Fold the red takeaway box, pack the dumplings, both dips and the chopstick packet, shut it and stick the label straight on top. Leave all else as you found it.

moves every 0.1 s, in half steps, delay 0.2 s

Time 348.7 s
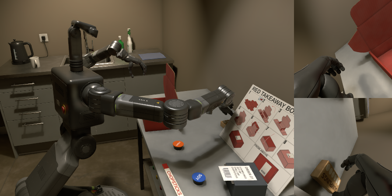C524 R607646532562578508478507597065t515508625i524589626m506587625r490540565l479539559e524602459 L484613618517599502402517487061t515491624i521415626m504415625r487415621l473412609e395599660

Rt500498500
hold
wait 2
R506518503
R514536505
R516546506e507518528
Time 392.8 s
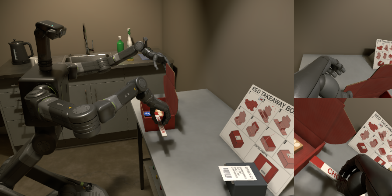C524 R510634507499600500598501517017t515530624i520562626m504563625r488559621l473559609e446591433 L523602613514562423402500481051t515486624i521420626m504420625r487420621l473417610e421607657

R483496620501504499500e551486592
R483498617501504499500e546488598
R483498617500504500500
R483498617
R483500617500504500500
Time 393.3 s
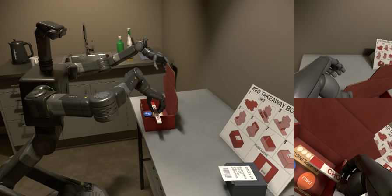C524 R507633536500600500599500514017t515530624i520562625m504562625r488559621l473559609e459588456 L523602613514562423402500481051t515486624i521420626m504420625r487420621l473417610e421607657

R488508603
R494520581501502499500
R505544548e507520549
R515564522e504530525
R529568504
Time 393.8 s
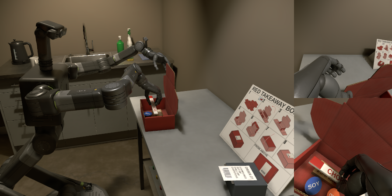C524 R506638559500600500599500512017t515530624i520562625m504562625r488559621l473559609e464590478 L523602613514561422402500481051t515486624i521420626m504420625r487420621l473417610e421607657

R536558503
R527542500
R508530500t501509498i500494498
R499514499t500503499i500498499m500499499
Rt500499500i500501500m500501500r500501500
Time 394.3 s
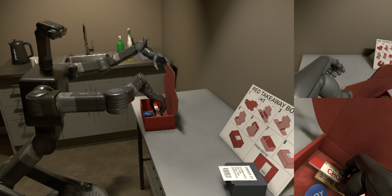C524 R512652561500600500599500512017t515530624i521562625m504562625r488559621l473559609e464597481 L523602613514562422402500481051t515486624i521420626m504420625r487420621l473417610e421607657

Rt500499500i500502500m500502500r500502500l500502500
Rt500498500i500502500m500502500r500503500l500503500
Rt500498500i500503500m500503500r500503500l500504500
Rt500494500i500506500m500506500r500507500l500507500
Rt500493500r500508500l500511500
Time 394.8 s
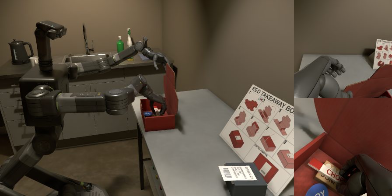C524 R512652561500600500599500512023t514527624i521565625m504566625r488563621l473562609e464598481 L523602613514561422402500481051t515486624i521420626m504420625r487420621l473417610e421607657

Rt501494500i500504500
Rt501499500r500504501
R497494497l500502500
R497472497t500502500
R493446496
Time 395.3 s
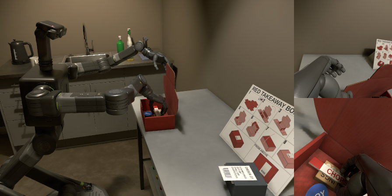C524 R512652561500600500599500512033t515522624i521570625m504570625r488571622l473572609e464598481 L523602613514561422402500481051t515486624i521420626m504420625r487420621l473417610e421607657

R480420495e498454496
R470406492t500499500i500501500m500501500l500501500
R475406474507502501500t500499500
R486418453514502502500t500498500i500502500m500502500r500502500l500502500
R503434425524502503500l500502500
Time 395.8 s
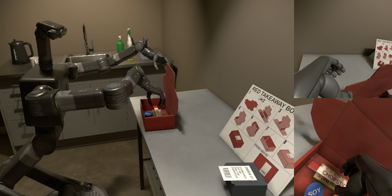C524 R507632558500600503599500511034t515522624i521571625m504571625r488571622l472574609e463588477 L523602613514561422402500481051t515486624i521420626m504420625r487420621l473417610e421607657

R515444409530502503500t500498500i500502500m500503500r500503500l500503500e476502386
R521450400534504504500t500498500i500502500e467510381
R521448400536504503500t500498500i500502500r500502500l500502500e461514389
R521448400536502503500t500497500i500503500m500502500r500502500l500502500e455520395
R521450400536502503500l500502500e452518405
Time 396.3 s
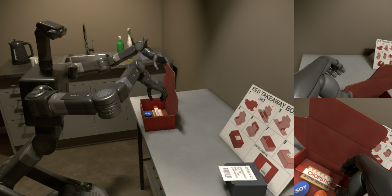C524 R511620539498596526600499509039t515520624i521574625m504574625r488575622l472577609e457589451 L523602613514562423402500481051t515486624i521420626m504420625r487420621l473417610e421607657

R521450397534504504500t500497500i500503500m500503500r500503500l500503500
R523448397536504503500
R529450402536504503500t500497500i500503500m500503500r500503500l500503500
R535456411536502503500i500502500
R544466437534502504500t500497500i500502500m501502500r500502500l500502500
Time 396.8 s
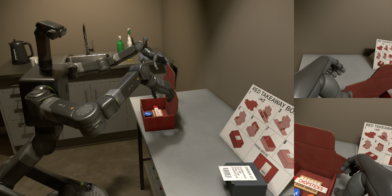C524 R517606513498583556600499506047t515516624i521578625m503578626r488579622l472581609e444593430 L523602613514562423402500481051t515486624i521420626m504420625r487420621l473417610e421607657

R552476464534504504500
R568488497536504503500t500499500m500501500
R577496516534504501500
R556502519523502502500
hold
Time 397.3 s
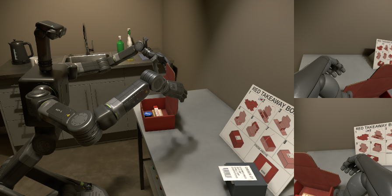C524 R531602509497565576600500504051t515514624i521580625m504580626r488580622l472582609e445599431 L523602613514562423402500481051t515486624i521420626m504420625r487420621l473417610e421607657

hold
hold
hold
hold
hold
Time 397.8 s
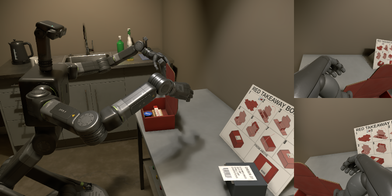C524 R534602510497561579600500503051t515514624i521580625m504580626r488580622l472582609e447600433 L523602613515562423402500481051t515486624i521420626m504420625r487420621l473417610e421607657

R500498500
R500498500
hold
hold
R495512517t500503500i500497500m500497500r500497500l500498500e501498501 L499512480500496500500t500497500i500503500m500503500r500503500l500501500
R493526537500502500500t501504500i500498500m500499500r500494500l500494500 L500526462500494500500i500502500m500501500r500506500l500506500
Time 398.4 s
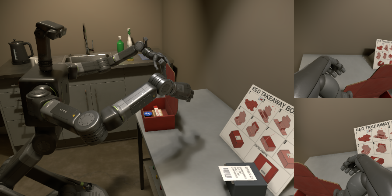C524 R535602510497562579600500503051t515514624i521580625m504580626r488580622l472582609e447600434 L523602613514562423402500481051t515486624i521420626m504420625r487420621l473417610e421607657

R492534547t501509499i500496499m500497499 L501536452500494500500t500492499i500504499m500502499l500506500
R492532544500502500500t500504500i500496500m500495500l500497500 L502530456500494500500t500496500i500504500m500505500l500502500
R493528537t500504500i500496500r500496500l500496500 L502528462t500496500i500505500r500504500l500503500
R496522531t499502500i500496500m500495500r500495500l500495500 L503520467t500497500i500504500m500504500r500505500
R498518526t500503500i500496500m500495500 L503518473t500496500i500505500m500505500
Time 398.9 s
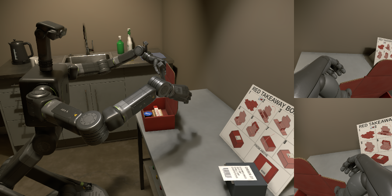C524 R534609518498562579600500502039t515521624i521575625m504575625r488574622l472577609e448602435 L524609604518562423403499477040t515480624i521425625m504425625r487426621l473422610e421611657

R497516524t500503500i500496500 L503516476t500499500i500501500m500502500l500504500
R497510516t500501500i500501500m500499500 L502510486t500496500i500502500m500501500
Rt500505499i500498499m500499499 Lt500499500i500502500m500502500l499500500
Rt500499500i501500500m500499500 Lt500497500m500501500l499501500
Rt500504500i500497500m500498500r500495500l500495500 L497498500t500493498i500505499m500503499r500505500l500506500
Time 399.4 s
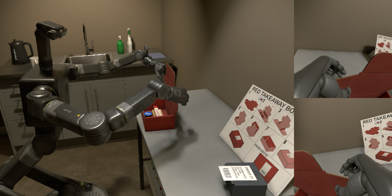C524 R534613524498562579600500502032t515524624i521571625m504570625r488570622l472572609e450603437 L525613599518562423403499477031t515476624i521430625m504429625r487430621l473428610e422613655

Rt500500501i500500501r500497500l500498500 Lt500496500i500504500m500504500l500504500
Rt500503500i500497500m500495500r500494500l501495500 Lt500497500i500504500m500505500r500505500l500505500
Rt500504500i500496500r500494500l501494500 Li500503500r500505500l500506500
Ri500495500m500495500r500494500 Lt500498500i500504500m500505500r500504500
Rt500504500i500496500m500495500r500494500l500495500 Lt500497500i500504500m500505500r500505500l500506500
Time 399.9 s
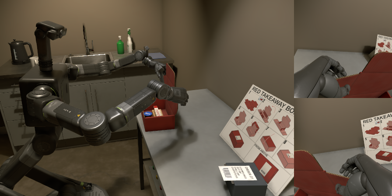C524 R534613524498562579600500502025t515527624i521568625m504566625r488564622l472567609e450603437 L525613599518562423403499477021t515471624i521435625m504434625r487436621l472433610e422613655

Rt500503500i500496500m500495500r500494500l500495500 Li500504500m500505500r500505500l500506500
Rt500503500i500496500m500495500r500494500l500495500 Lt499497500i500505500m500505500r500505500l500506500
Rt500504500i500496500m500495500r500494499l500495500 Lt499497500m500505500r500505500l500507499
Rt500504500i500496500m500495500r500495499l500494500 Lt500497500i500505500m500505500r500505500
Rt500504500i500495500m500495500l500495500 Lt500496500i500505500m500505500r500505500
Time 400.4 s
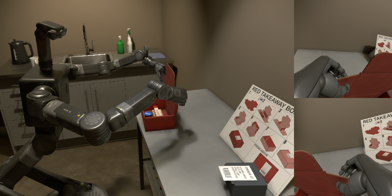C524 R534613524498562579600500502012t515532624i521561625m504558625r488555622l473559609e450603437 L525613599518562423403499477010t515467624i521442625m504442625r487443622l472443610e422613655

Rt500499500i500495500m500495500r500499500 Lt500496500i500505500m500505500l501500500
Ri500495500m500496500 Lt500499500i500501500m499500500r500501500
Ri500495500 Lt501495498i500502499m500500499r500502499
Rt500502500i500497500m500499500 Lt501490496i500504497m500501498r501503499
Rt500508498i500498499m500498499r500499499l500497500 Lt502487495i500505497m500502498
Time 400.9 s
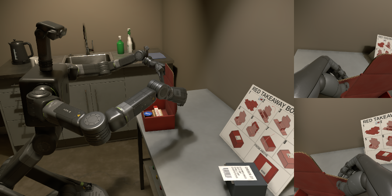C524 R534613524498562579600500502004t515533624i521554626m504551626r487552622l472553609e449603437 L525613599518562423403499477002t515464624i521447625m504447625r487447622l473445609e422613655

Rt501513496i499497497m500497498r500498499 Li500504498m500502499
Rt501514495i499496497m501496497 Lm500503499
R496498499500504500500 L497496500500496500500t501489497i500505499
R491498498500516500500t501512496i500496499m501495498r501498499l501498499 L491496498500484500500
R484498499500528500500 L486498495500472500500
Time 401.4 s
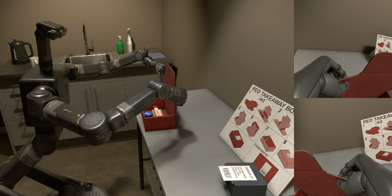C524 R534613524498562579600500502000t516537623i520551624m504551625r487552621l472551610e449603437 L525613599518562423403499477000t515462623i521448624m504447624r488448622l473445609e422613655

R480498501500536500500 L480498492500466500500t501488496i499506498m501504499r500504498
R480498501500538500500 L481498491500464500500
R482498502500538500500l501499500 L483498492500462500500
R482498505500538500500e505494507 L484500491500462500500
R482500508501538501500 L484500488500462500500
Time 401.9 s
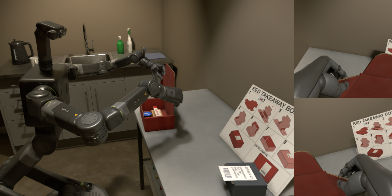C524 R531613524521562576597500474000t516537624i521551624m505551625r488551621l472551609e447602434 L522613598538562431413500451000t515462624i521449625m505448625r487447622l473445609e419612658

R481500509501540501500 L484500485500462500500
R481500509501540501500 L484500485499462501500
R482500511501538501500 L485500484499464501500e527498479
R482500514501538501500 L485500481500464500500
R480500517499538501500e529494548 L485502478500464500500
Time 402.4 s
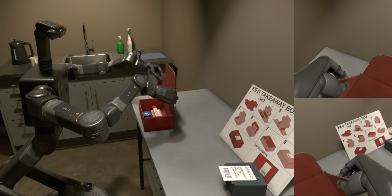C524 R528613525542562567585500447000t516537624i521551624m505551625r488551621l472551610e450602439 L519613597556561445430500428000t515462624i521449625m505448625r487447622l473445609e422613655

R477502522499538501500e531490558 L485502472499462501500
R476502529501538501500r500499500l501498499 L486502465500464503500
R478502542501534501500 L491502451500468503500
R481502550500526500500 L496502445501476501500i499508497r501501500
R488502540499514501500t500510497i500493498l499501500 L499502456500486500500
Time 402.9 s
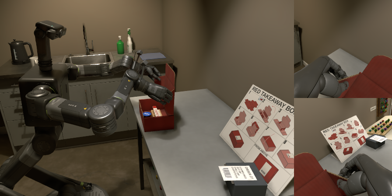C524 R524613528561561551564500423000t516538623i521552625m505551625r488550621l473549609e458600452 L517613593571561465455500411000t515461624i521447625m505448625r487449621l473445609e431613646

hold
Rt497509497i500491497 L499504483t498490497i500511496
L499504486500504503500
hold
hold
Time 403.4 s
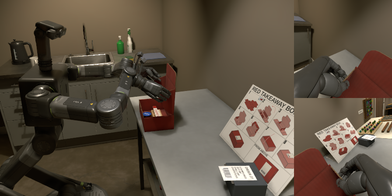C524 R523613533566561543555499417001t518538624i521556626m505552626r488550621l473550609e460600459 L516613588575561473465500406001t518460624i520443627m504447626r488450621l473445609e435613640

R475512510 L478512483t497492496
R454520506500494503500t495509497e497508489 L454522480499502501500
R442532504500492503500e495514485 L441532479
R445538504e495518487 L444540479
R448548504e494526489 L448548483
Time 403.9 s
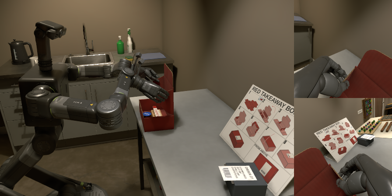C524 R516615532566561544556499417002t516537624i522556626m505552626r488550621l473550609e459601457 L510615586575560474467500406002t517461623i521442627m505447626r488450621l473445609e434615641

R453554504e494528492 L454554485
R460560502e494530492 L458560489
R466562499t499510496e494532492 L464564492t497491497i500513495
R472566499e492534490 L470566494502504504500
R474562498t500508497i499492497m500497498e491532492 L477562495t498492498i499510497m500502499
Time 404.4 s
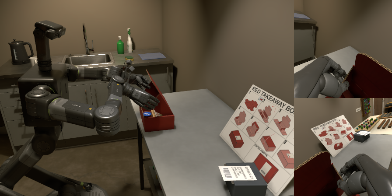C524 R506625531566561545557500418002t515537624i522557626m505551626r488550621l473550609e458607454 L499625585575560473466500406001t516462623i521443627m505448625r488450621l473445609e430622644

R483542501t500503499i500498499m500500499 L486542495t500497499i499502499m500499500
Rt500500501i500501500m500501500r500501500 Lt501500500i499498501l500499500
Rt500499500i500502500m500502501r500502500l500502500 L498506496i500497500m500497500r500498500l500498500
R497502503t500498500i500502500m500503501r500503500l500503500 Lt501502499i500498500m500497500r500497500l500497500
Rt500497500i500502500m500503501r500503500l500504500 Lt500503500i500498500m500497501r500496500l500497500
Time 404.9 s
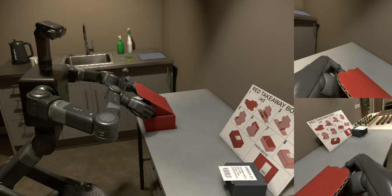C524 R502635530565561545557500418003t515536624i522558626m505551625r488551621l473550609e457612453 L495634585575561473465500406003t516463624i521441627m505448625r488450621l473445609e427626645

Rt500494500i500505500m500508500r500507500l499507500 Lt500506500i500494499m500492500r500492500l500493500
Rt500492500i499508499m500511499r500508500l499512500 Lt500508501i500490499m500487501r500487500l499490500
Rt500495500m500510498r500509500 Lt500506501i500493498m500489500l500493500
Rm500510499r500508501l500508500 Li500498499m500493500l500495500
Ri499501499m500504500l501506500 Lt499501500i500502500m500499500r499498500l500498500
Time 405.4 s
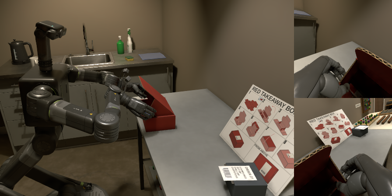C524 R502635531564562546558500418020t515529624i521567626m505562625r488559621l472561609e457612453 L495635584574561472465500406021t516470624i521432626m505436625r488438621l473435609e427626645

Ri500499499m500500501 Li500503500m500501500
R496498499t500498500i500499500m500500501r500503500l500504500 L496496502t500502500i500501500m499500500r500498500l499498500
R490490491 L486490506t500502500
R481480480t500496500i500501501m499503500r500504500l500504500 L475482513t500503500i500498500m500497500r500496500l500496500
R473470473 L468472517500502500500t500503500i500497500e487482523
